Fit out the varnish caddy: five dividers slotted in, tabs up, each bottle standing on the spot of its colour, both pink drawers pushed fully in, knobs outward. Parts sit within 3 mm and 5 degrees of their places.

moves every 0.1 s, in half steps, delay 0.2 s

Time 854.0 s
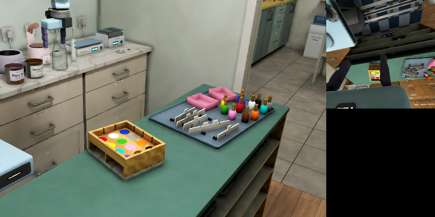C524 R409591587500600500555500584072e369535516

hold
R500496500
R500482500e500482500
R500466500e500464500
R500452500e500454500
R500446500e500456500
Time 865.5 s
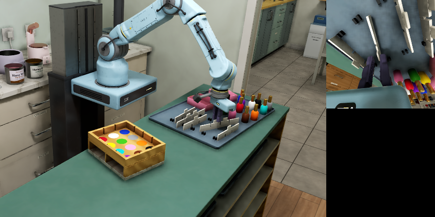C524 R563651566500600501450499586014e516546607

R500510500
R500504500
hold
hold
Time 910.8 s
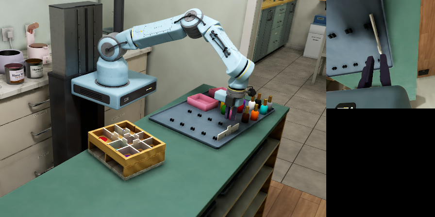C524 R575643553500600500575500434015e538568621

R500520500
R500526500
R499526498
R500532500
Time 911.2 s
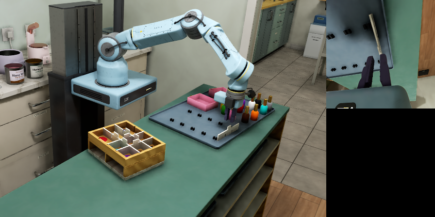C524 R575645553500600500575500434015e538569620

R498538501
R499532503
R500520500
hold
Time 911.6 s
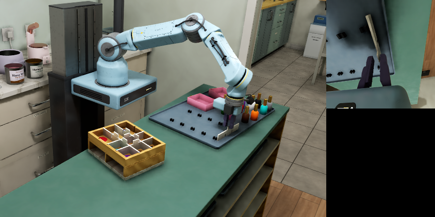C524 R575653552500600500575500434015e540574620

R500504500
hold
hold
R500498500500500500485
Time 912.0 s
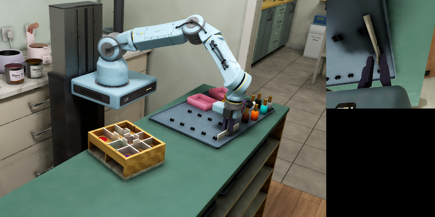C524 R575655553500600500575500434015e540574619

hold
R500500500
hold
hold
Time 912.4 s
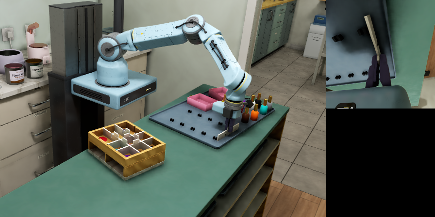C524 R575655553500600500575500434003e540574620

hold
R500498500
R500486500
R495468498
R479448491
R458436482e480456499
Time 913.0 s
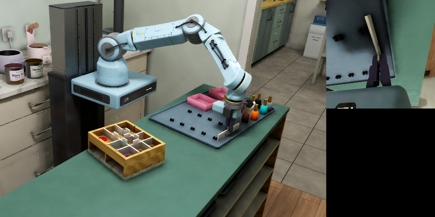C524 R575654553500600500575500434003e540573620

R432448471500502500500e477456492
R414466464500504500500
R406478460
R401480458501504502500
